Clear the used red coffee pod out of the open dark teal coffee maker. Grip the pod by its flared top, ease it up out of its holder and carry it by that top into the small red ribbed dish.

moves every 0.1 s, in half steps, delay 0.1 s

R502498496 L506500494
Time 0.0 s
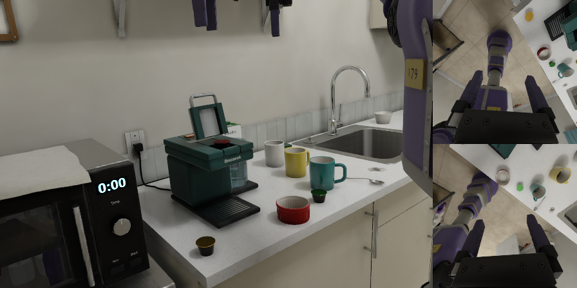C514 R535483455500600500518500598068e589450443 L495483380500600500518500598068e531449337

R495510496502504503500
R483528496504508509500
R467552500507512515500
R449574502507514519497
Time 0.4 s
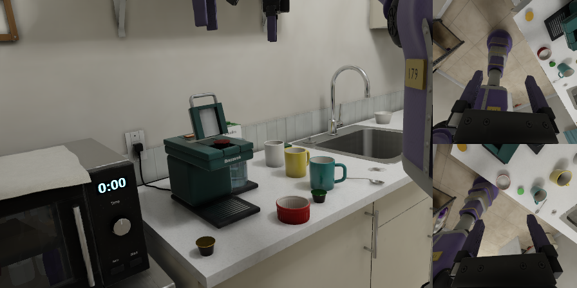C514 R532488455496600502522499598068e589451444 L496483380500600500518500598068e531449337

R440586503509518521500
R439588501510520522496
R439590501511520524500
R440590503510520527497
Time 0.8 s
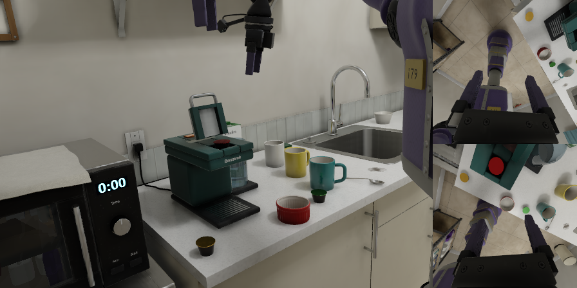C514 R518507456482598510536497593061e584455446 L495483380500600500518500598068e531449337

R441590504510520527500
R444590505511520524500
R450586504510518522500
R458578505510516522500
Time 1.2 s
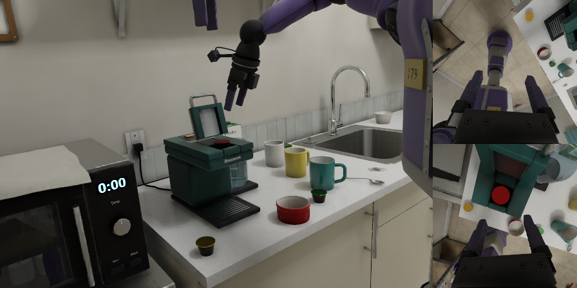C514 R505528458468592522551497586058e573459446 L496483380500600500518500598068e531449337

R472560504507512519500
R485540503504508514500
R496520500
R501506497
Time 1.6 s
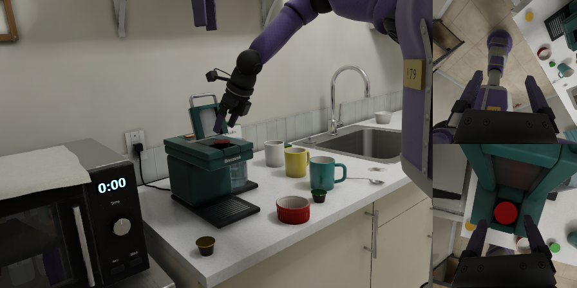C514 R498540460460587529558500582058e563463444 L495483380500600500518500598068e531449337

hold
hold
hold
hold
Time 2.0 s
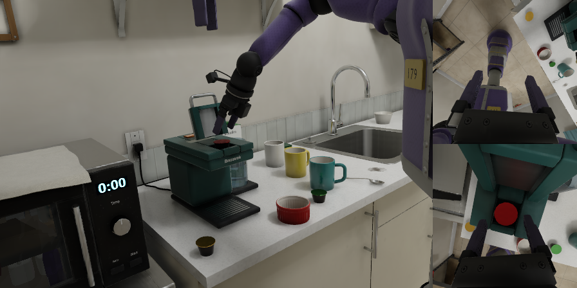C514 R498541460460587529558500582058e562464444 L495483380500600500518500598068e531449337

R507498496
R508496495
R506496494501502502500
hold
R504498495500500500500
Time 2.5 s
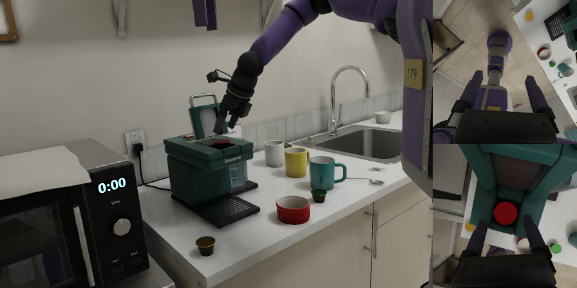C514 R498540460459587529558500581058e562464444 L496483380500600500518500598068e531449337

hold
R503504498500500500497
R500518500
R497530502500500500495
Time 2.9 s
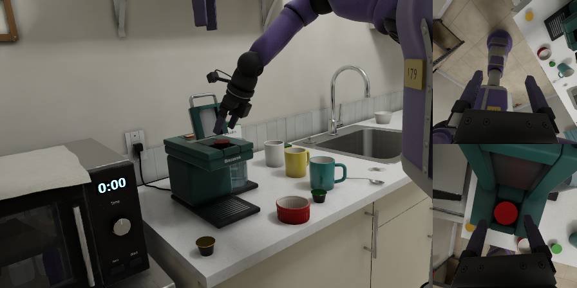C514 R498541460459587529558500581058e562464444 L495483380500600500518500598068e531449337

R495532503
R494528502
R498518501
R503510498
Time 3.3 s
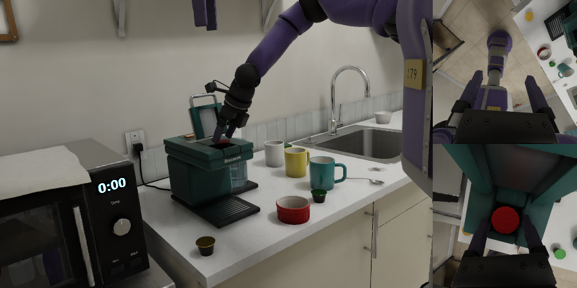C514 R496548461460587529558500581053e558469444 L495483380500600500518500598068e531449337

hold
R504498495
hold
R504498495500500500495
hold
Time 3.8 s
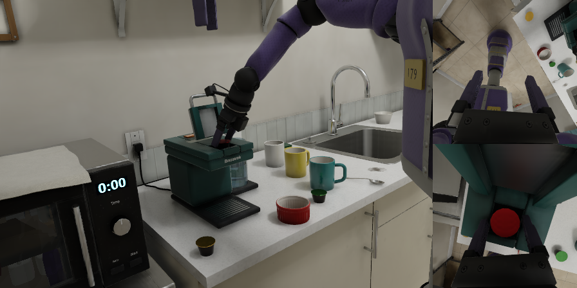C514 R496549462459587529558500581053e557470443 L496483380500600500518500598068e531449337

hold
R505498497501500502495
hold
R504498495500500500495
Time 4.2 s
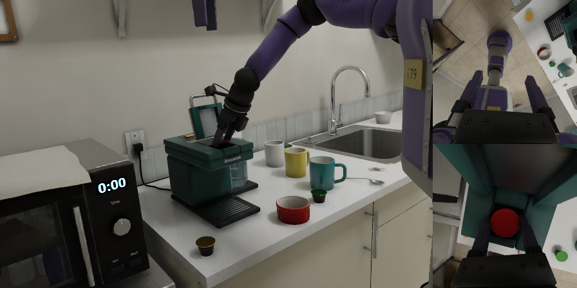C514 R496549462459587529558500581044e557470444 L495483380500600500518500598068e531449337

hold
R504498495502500499495
hold
R504498495500500500495
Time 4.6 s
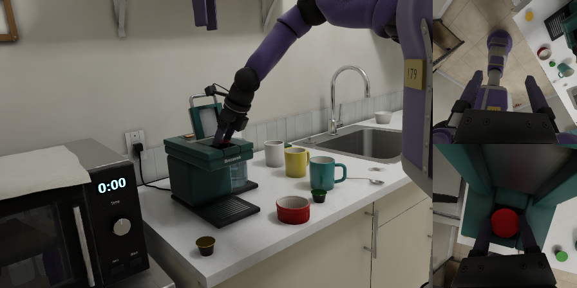C514 R496549462459587529558500581042e557470443 L496483380500600500518500598068e531449337

hold
hold
R505494497
R505488497
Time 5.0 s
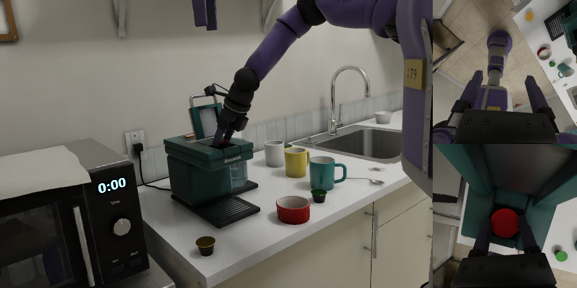C514 R496549462460587529558500581042e557470443 L495483380500600500518500598068e531449337

R506480494
R506474494
R508466495
R517462494
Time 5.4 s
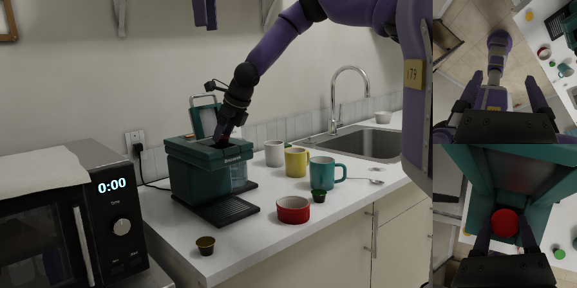C514 R496546462459587529558500581042e559467444 L495483380500600500518500598068e531449337

R542470487500498500500e530476507
R569484482502496499500e552478514
R592494477502494499500
R606506472499494498500
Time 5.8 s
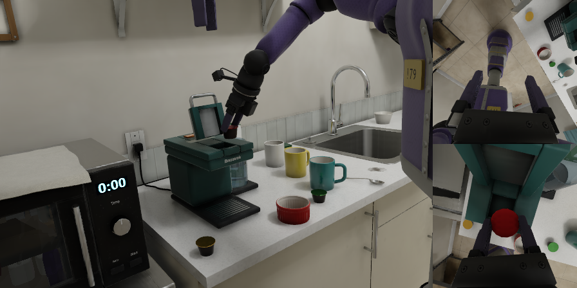C514 R504539460459586529557500582042e568462446 L495483380500600500518500598068e531449337

R606524472499494498500
R599544472501492497500
R584566475501492497500
R569584477499492498500
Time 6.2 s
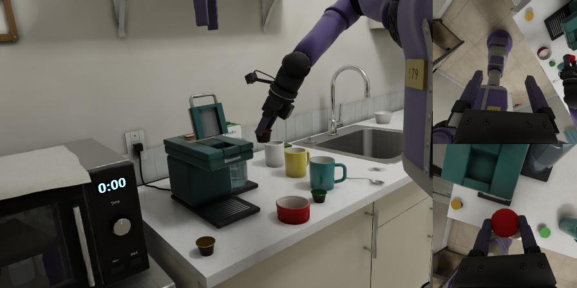C514 R526544455457587526552500586042e588467451 L496483380500600500518500598068e531449337

R554596480499492498500
R541600486499492498500
R531596489499492498500
R523586492501494497500
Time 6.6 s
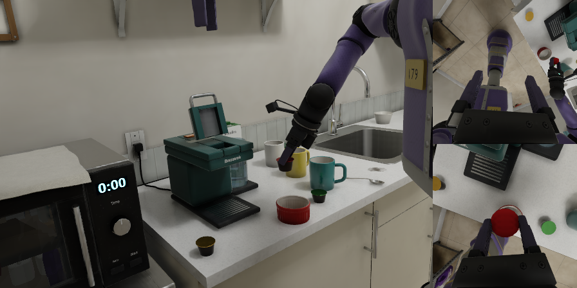C514 R537565451456587522546500589042e594482454 L495483380500600500518500598068e530449337

R516562492
R508538495500498500500
R505518497
hold
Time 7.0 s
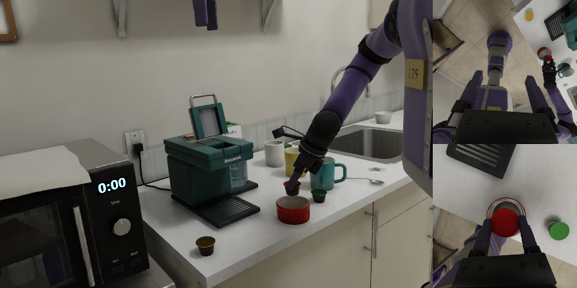C514 R540580450457588521543500590042e597497452 L496483380500600500518500598068e530449337

hold
hold
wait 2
R503496498 L504500495
hold
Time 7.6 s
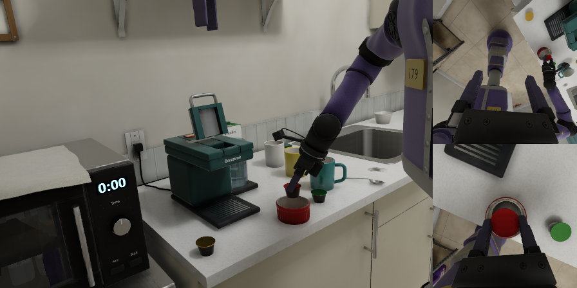C514 R540581450457588521543500590042e597497452 L496483380500600500518500598068e530449337

hold
hold
R502516496
R502534496
R502540496
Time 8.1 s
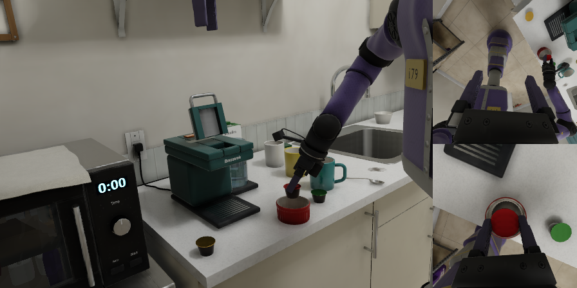C514 R540582450457588521543500590042e597499452 L495483380500600500518500598068e531449338

R502542496
R504536495
R504528495
R502518496
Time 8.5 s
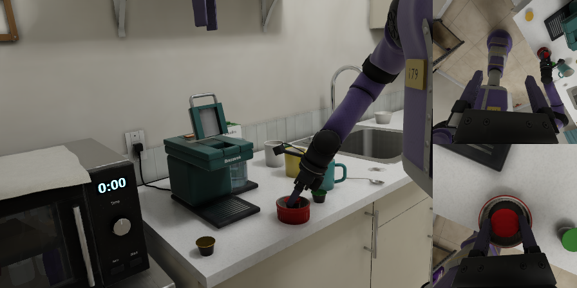C514 R540592450457588521543500590042e598508448 L496483380500600500518500598068e531449338

R502510496
R503504498
hold
hold
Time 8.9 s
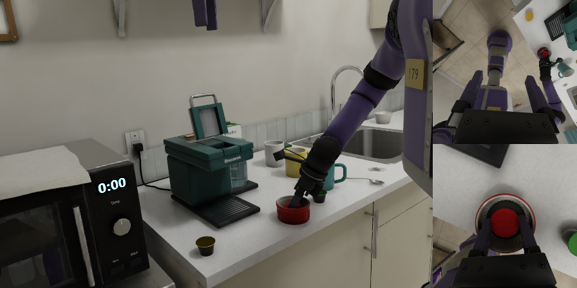C514 R540595450456588521543500590042e598511447 L496483380500600500518500598068e530449338

hold
R503500498500500500510
R503500498500500500507
hold
hold
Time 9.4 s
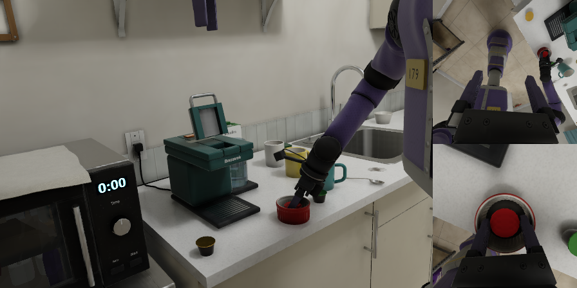C514 R540595450456588521543500590049e598511447 L496483380500600500518500598068e531449338

R502492496
R502484496
R502470496
R505454497
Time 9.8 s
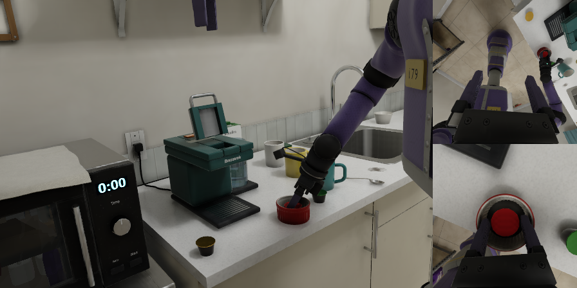C514 R540593450456588521543500590049e598510447 L495483380500600500518500598068e530449338

R511438495500500500503
R520424490
R526414485500500500516
R531412482
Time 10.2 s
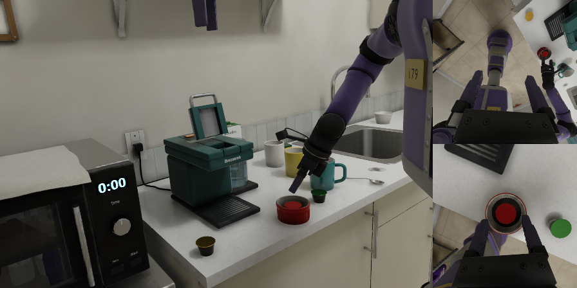C514 R543578449456587521543500590059e597496452 L496483381500600500518500598068e530449338

R530426483
R523448488
R515470493
R508486497
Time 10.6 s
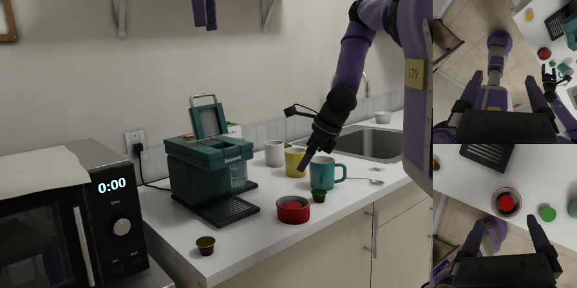C514 R548564446456588521543500590068e591475453 L495483380500600500518500598068e530449338

hold
hold
hold
hold
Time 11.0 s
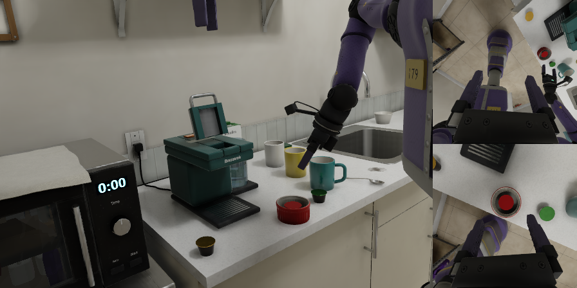C514 R548564446456588521543500590068e591473453 L496483381500600500518500598068e531449338

hold
hold
hold
hold
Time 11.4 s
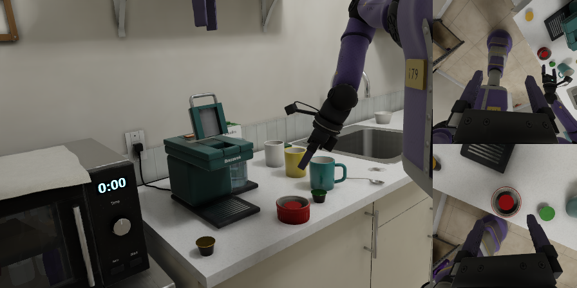C514 R548564446456588521543500590068e591473453 L495483380500600500518500598068e530449338

hold
hold
hold
hold
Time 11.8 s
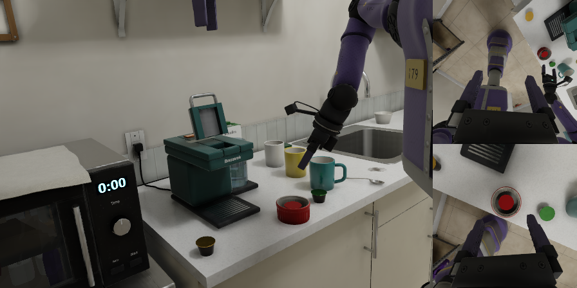C514 R548564446456588521543500590068e591473453 L496483380500600500518500598068e531449338

done
